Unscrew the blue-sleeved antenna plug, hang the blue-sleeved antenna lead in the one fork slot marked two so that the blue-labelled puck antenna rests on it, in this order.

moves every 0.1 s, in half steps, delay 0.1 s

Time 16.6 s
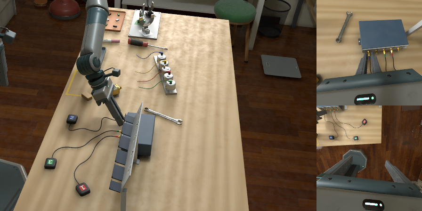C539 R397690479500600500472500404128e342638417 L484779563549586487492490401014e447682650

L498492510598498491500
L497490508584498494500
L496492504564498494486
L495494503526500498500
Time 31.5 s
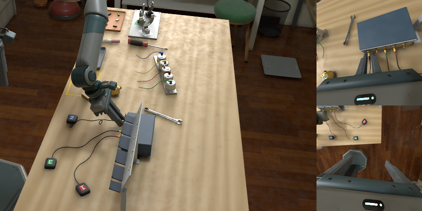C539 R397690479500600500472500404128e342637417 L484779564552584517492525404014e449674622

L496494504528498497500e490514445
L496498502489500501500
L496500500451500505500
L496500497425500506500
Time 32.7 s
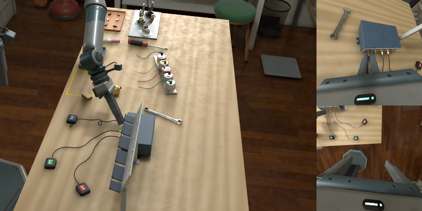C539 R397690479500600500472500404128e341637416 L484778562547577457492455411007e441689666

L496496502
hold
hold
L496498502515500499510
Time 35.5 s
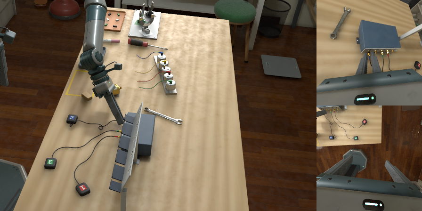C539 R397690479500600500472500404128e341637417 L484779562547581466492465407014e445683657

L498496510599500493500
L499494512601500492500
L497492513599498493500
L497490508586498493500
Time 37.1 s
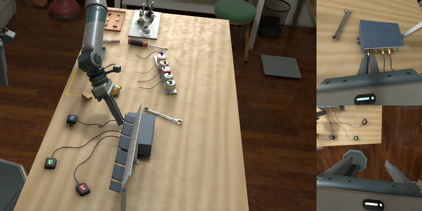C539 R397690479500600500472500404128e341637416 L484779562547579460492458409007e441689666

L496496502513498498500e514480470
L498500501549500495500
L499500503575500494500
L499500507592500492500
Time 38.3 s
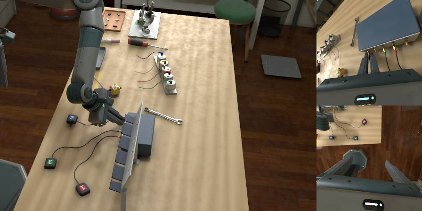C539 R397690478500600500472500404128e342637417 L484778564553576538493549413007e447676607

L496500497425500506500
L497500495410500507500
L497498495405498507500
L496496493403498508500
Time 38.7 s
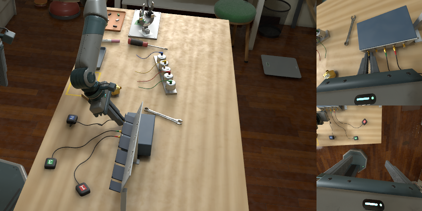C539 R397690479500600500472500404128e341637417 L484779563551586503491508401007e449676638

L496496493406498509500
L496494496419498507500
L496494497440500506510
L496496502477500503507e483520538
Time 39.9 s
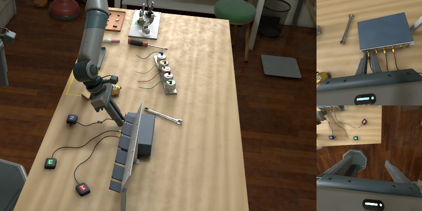C539 R397690479500600500472500404128e342637417 L484779563551586506492511401014e449675631

L496490506564498495486
L496494504526500498500e491518442
L496498502489500501500
L497500499451500505500
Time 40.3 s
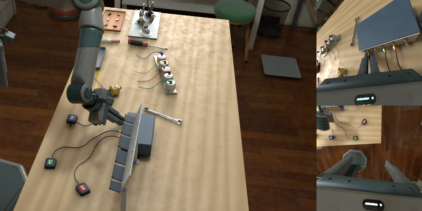C539 R397690478500600500473500404128e342638417 L484778564553576538493548413007e448676609

L496500497425500506500
L496500496410500507500
L497498495405500507500
L496498493403498508500
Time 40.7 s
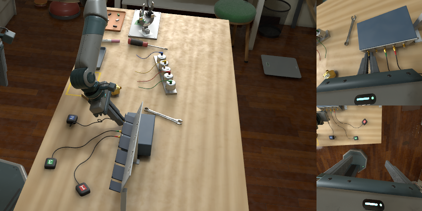C539 R397690479500600500472500404128e341638417 L484779563551586503492508401007e449677638

L496496493406498509500
L496494496419498507500
L496494497437500507500
L496494500462500504500
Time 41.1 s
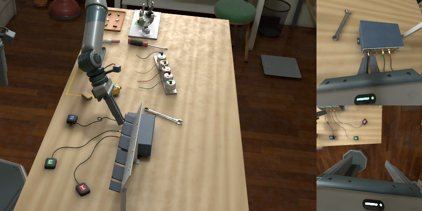C539 R397690479500600500472500404128e341638417 L484778562548580464492462408007e443686662

hold
L496496502
hold
hold
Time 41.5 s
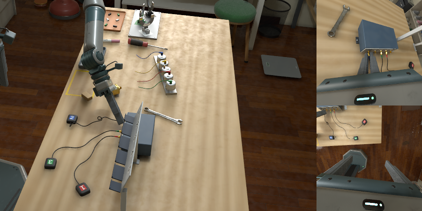C539 R397690479500600500472500404128e341638417 L484778562546574451493448415007e439692671

L496498502515500499510
L497498504532500497507e531456437
L497500504558500495500
L498502505578500494500
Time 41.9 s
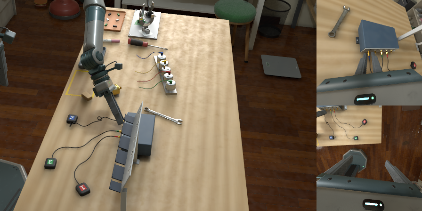C539 R397690479500600500472500404128e341638417 L484778562547577456493453412014e441689667

L499502507592500492500
L499498512599500493500
L499496512601500492500
L498492510598498491500
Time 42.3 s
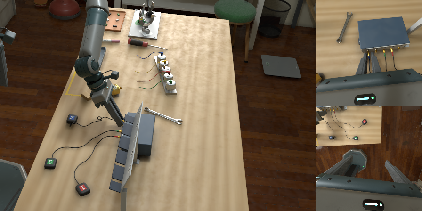C539 R397690479500600500472500404128e342637417 L484779563550587493491497400014e449678640

L497492508584498494500
L496490506564498494486
L496494504528498497500
L496498502489500501500
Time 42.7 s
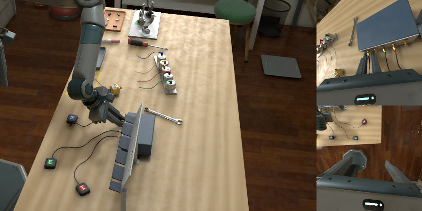C539 R397690478500600500472500404128e342637417 L484778564553578535493545411010e448676609

L496500497451500505500
L496500496425500506500
L497500495410500507500
L496498493403500508500
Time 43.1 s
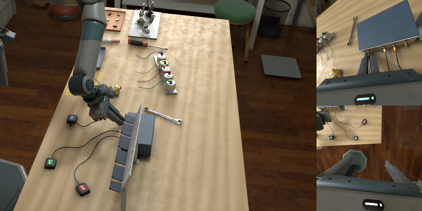C539 R397690479500600500472500404128e341637417 L484779563552584515492523403007e449675629

L496498493403500508500e471552705
L496496493406498509500
L496494496419498507500
L496494497438500506510
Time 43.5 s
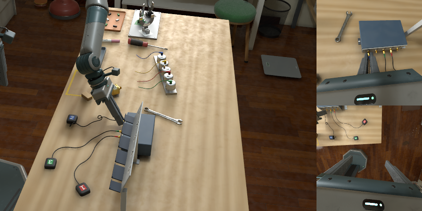C539 R397690479500600500472500404128e341637416 L484779562548583474492474404007e446682654

L496496500477500503507
L496498502513500500500
L498500501549500495500
L500502504575500494500e552424342
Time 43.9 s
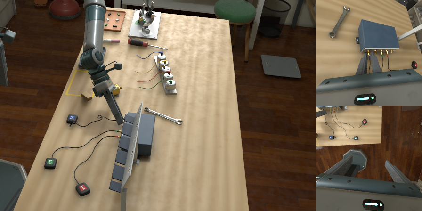C539 R397690479500600500472500404128e341637416 L484778562546577456492454411014e441688666

L500500509590500493500
L499496512599498493500
L497494513601498492500
L496492511598498491500
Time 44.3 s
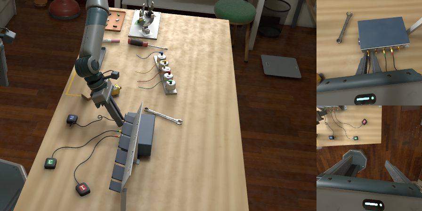C539 R397690479500600500472500404128e342637416 L484779563550587499492504400014e449675631

L496492509586498493500
L496490506564500495486e480520362
L497494504528500497500e490516445
L497498504489500501500
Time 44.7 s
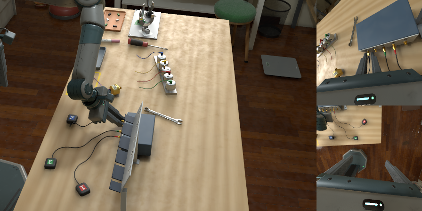C539 R397690478500600500472500404128e342637417 L484778564553576537493547412007e447675607

L497500499451500505500
L498502496425500506500
L497500495410500507500
L497500495403498508500
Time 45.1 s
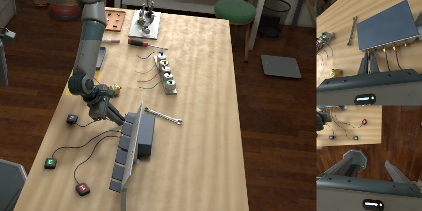C539 R397690479500600500473500404128e342637417 L484779563552584515492522403007e449675629

L496498493403498508500
L496496493406498509500
L497496495419500507500
L498496496440500506510
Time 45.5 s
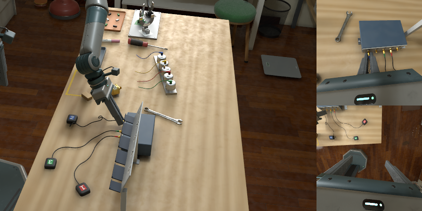C539 R397690479500600500472500404128e341637416 L484779562548583473492474404007e445682655

L497496499477500503507
L498498501513500500500
L499500503550500497500
L498502505575500493500e553424343
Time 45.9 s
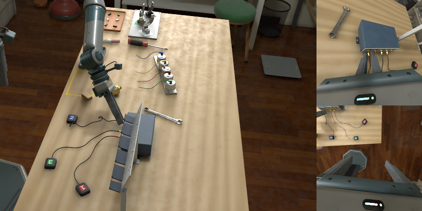C539 R397690479500600500472500404128e341637416 L484778562547577456493454412014e441689667

L498500510590500493500
L499498512598498491500
L497494513601498492500
L496492511599498493500
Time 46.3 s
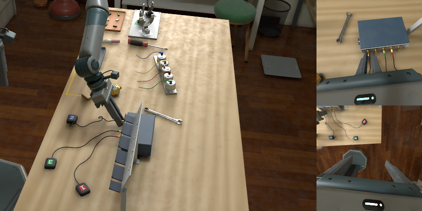C539 R397690479500600500472500404128e342637417 L484779562550586493491497400014e449677640

L496490509586498493500
L496490506564500495486
L497494504528500497500
L498498501489500501500
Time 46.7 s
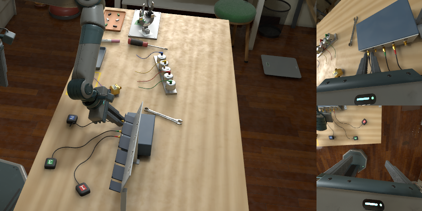C539 R397690478500600500472500404128e342637417 L484778564553577535493545411008e448675609

L497500499451500505500
L498500496425500506500
L497500495410500507500
L496498493405498507500
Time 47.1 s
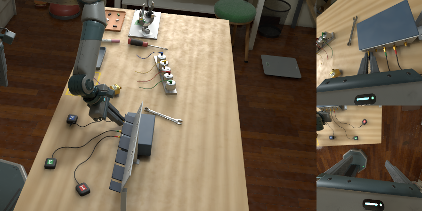C539 R397690479500600500472500404128e342637417 L484779564552583520492528404007e449674620

L496498493403498508500
L496496493406500509500
L497494495419500507500
L496494497440500506510
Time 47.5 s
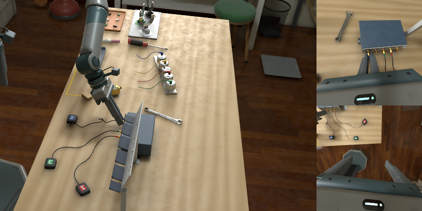C539 R397690479500600500472500404128e341637416 L484779562548583473492474404007e446682655

L497496499477500503507e483522538
L497500504513500500500
L499500503549500495500
L498502505575500493500
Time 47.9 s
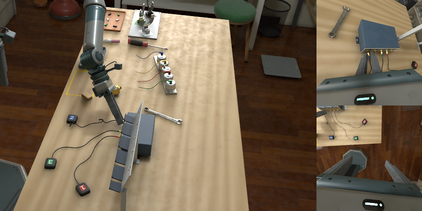C539 R397690479500600500472500404128e341637416 L484778562546577456492454411014e441688666

L499500507590500493500e549418303
L499498512599498493500
L497494513601498492500
L497492513598498491500
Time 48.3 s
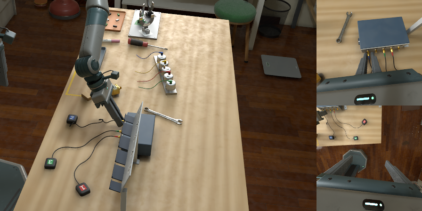C539 R397690479500600500472500404128e342637416 L484779562549587493491497400014e449676640

L496490509586500493500e484518318
L496490506564500495486e482538370
L496494506528498497500e492532453
L497496504489498501500
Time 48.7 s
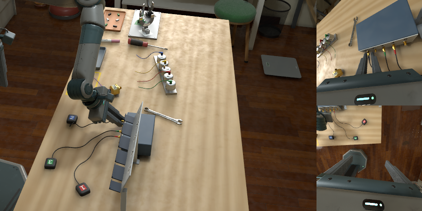C539 R397690478500600500472500404128e342638417 L484779563553578534492545411012e448676610

L497500499451500505500
L498500496425500506500
L497500495410500507500
L497500495405500507500
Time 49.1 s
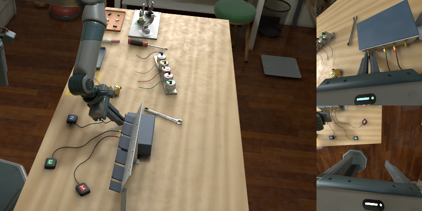C539 R397690479500600500473500404128e342638417 L484779564552583521492529404007e449676622

L496498493403500508500
L496496493406498509500
L497496495419498507500
L496496497437500505500
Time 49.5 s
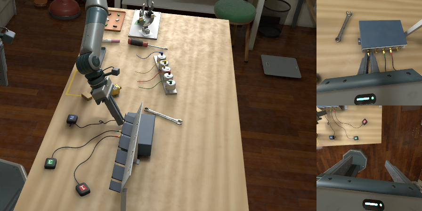C539 R397690479500600500472500404128e341638417 L484779562548582468492468406007e443688663

L497496499462500504500
hold
hold
hold
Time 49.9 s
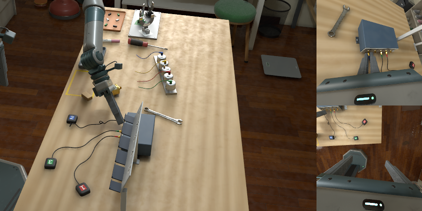C539 R397690479500600500472500404128e341638417 L484778562546574451493448415007e438693671

hold
L498498501515500499510
L497500504532500497507e531458437
L497500504558500495500
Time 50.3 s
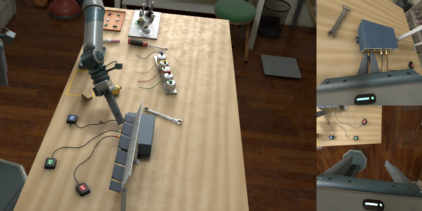C539 R397690479500600500472500404128e341638417 L484778562546575453493451413017e440691668

L498502505578500494500
L499500507590500493500
L498498510597500492500
L499494512601498492500
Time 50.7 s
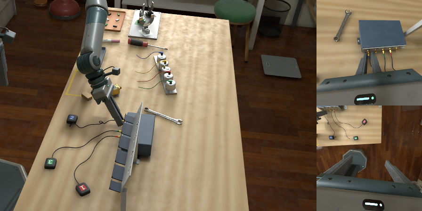C539 R397690479500600500472500404128e342637417 L484779562549585481491484402014e447682650

L497492513598498491500
L497490508586498493500
L496490506564498494486
L497492504528498497500
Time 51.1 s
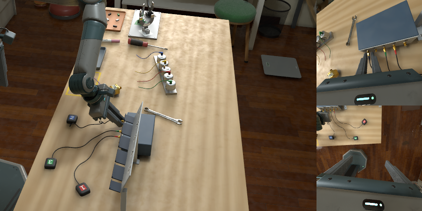C539 R397690479500600500472500404128e342637417 L484779564552581527492536407014e449677616

L496498502489500501500
L496500497451500505500
L496502496425500506500
L496500496410500507500
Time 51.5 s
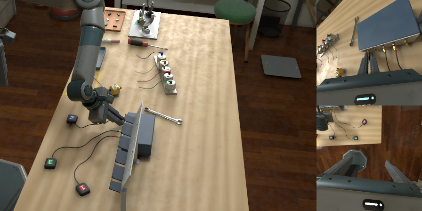C539 R397690479500600500473500404128e342637417 L484778564553579530493540408007e448677614

L496500493403500508500
L496498493403500508500
L496496493406500509500
L496496496419500507500e448570654
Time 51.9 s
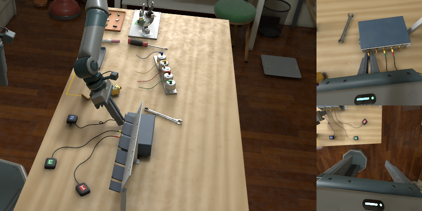C539 R397690479500600500472500404128e341637416 L484779563550586485492488401007e447681647

L496496497438500506510
L496496500477500503507
L496498502513500500500
L496500502550500497500
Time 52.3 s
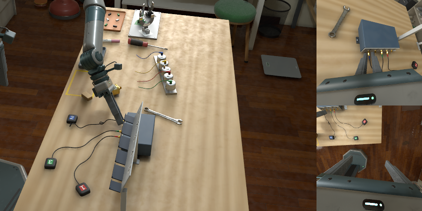C539 R397690479500600500472500404128e341637416 L484778562547576454493452413014e440690668

L498502505575500493500
L500500509590498493500
L499498512599498493500
L499494512601498492500
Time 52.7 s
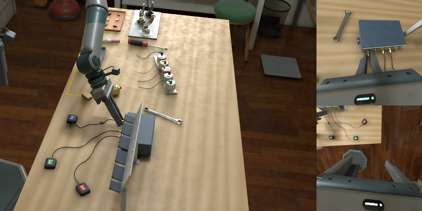C539 R397690479500600500472500404128e342637417 L484779562549585481492483402014e447681650

L496492511599500493500
L497490508586500493500
L496492506564498495486
L496494506528498497500
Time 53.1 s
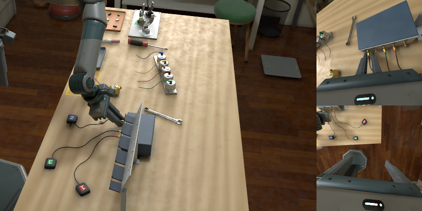C539 R397690479500600500472500404128e342637417 L484779563552581527492536407014e449676616

L497498504489498501500
L497500499451500505500
L496500497425500506500
L497500495410500507500
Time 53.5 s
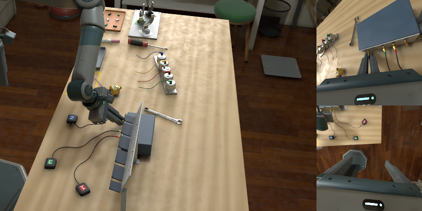C539 R397690479500600500473500404128e342637417 L484779564552581526493534406007e449675621

L496500493405500507500e488530708
L496498493403500508500e469552706
L496496493406500509500e453570692
L497496495419500507500e448574658
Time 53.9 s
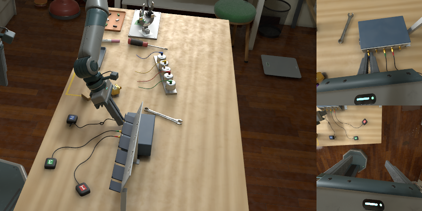C539 R397690479500600500472500404128e341637416 L484779563549586485492488401007e448679647

L496496497438500506510
L497496499477498503507
L496498502513498500500
L498498501549500495500
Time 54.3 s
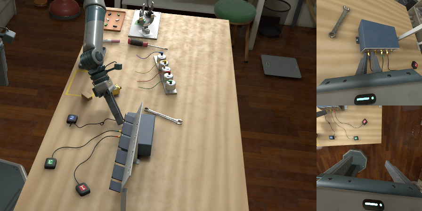C539 R397690479500600500472500404128e341637416 L484779562546576454493452413014e440690668

L498500505575500493500
L500500509590500493500e549420305
L499498512599500493500
L497496513601500492500
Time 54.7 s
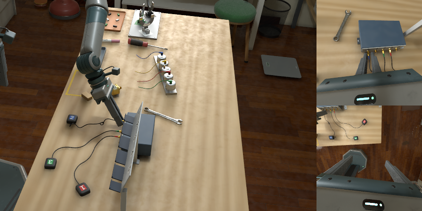C539 R397690479500600500472500404128e342637417 L484779562549586487492490401014e449677640

L497492513599498493500
L496490511586498493500
L496490506564498495486e480524362
L497494504528498497500e490520445
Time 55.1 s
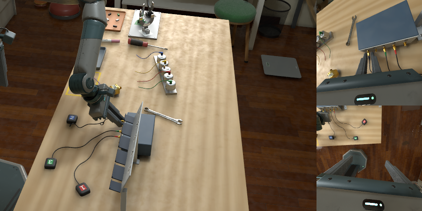C539 R397690479500600500472500404128e342637417 L484779564552581527492536407014e449674614

L497498499489500501500
L496500497451500505500
L498500496425500506500
L497500495410500507500
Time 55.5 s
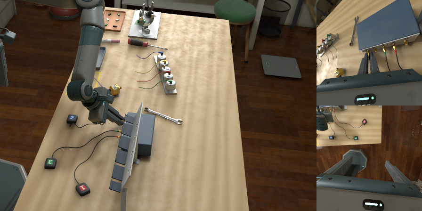C539 R397690479500600500473500404128e342637417 L484778564552580530493540408007e448676613

L496500493405500507500
L495498494403500508500
L495496494406500509500
L493496495419500507500
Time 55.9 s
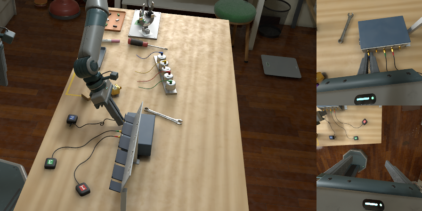C539 R397690479500600500472500404128e341637416 L484779563549586485492487401007e447680647

L492496497438498506500
L491496500462498504500
hold
hold
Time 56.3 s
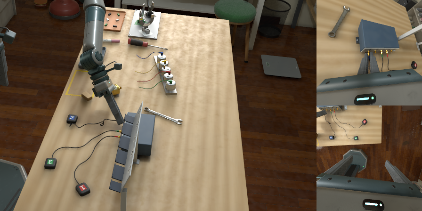C539 R397690479500600500472500404128e341637416 L484778562547575453493450414007e439692669

hold
hold
L495498503515502499510
L497500504533502499507
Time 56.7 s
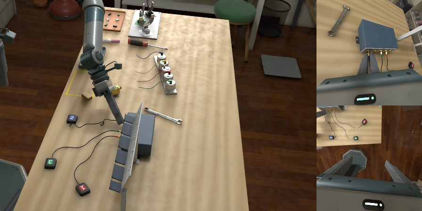C539 R397690479500600500472500404128e341637416 L483778562547574452493449415012e439692670

L497500504558500495500e552430384
L503502505578500494500
L503502505593500494500
L503498510599500493500
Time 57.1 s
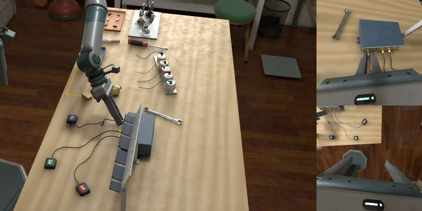C539 R397690479500600500472500404128e342637417 L484779562549585481492483402014e447681649

L499496512601498492500
L497492513598498491500
L496490511586498493500
L496490506564498494486
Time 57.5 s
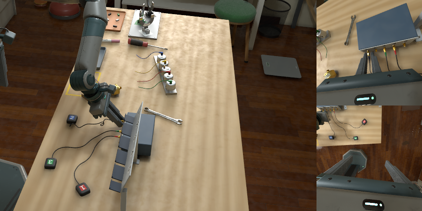C539 R397690479500600500472500404128e342637417 L484779564552581527492536407014e449676615

L497494504528500497500
L497498499489500501500
L496500497451500505500
L497500495425500506500
